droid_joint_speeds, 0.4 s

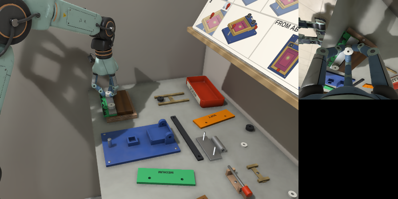R joints -28 10 92 -7 66 46, 440 212 49, 1 0 -100, 97 -26 1, 20, tips 0 -18 146, 16 10 146, -16 9 146. Torso joints 54. Base. Camera 145 -558 523, 45 72 -53, 85 -53 0

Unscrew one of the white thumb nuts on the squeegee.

[0.01, 0.01, -0.01, 0.02, 0.02, -2.13, 0.96, 0.000, 0.000, 0.000, 0.000, 0.000, 0.000, 0.000, 0.000, 0.000, 0.000, 0.000, 0.000, 0.000]
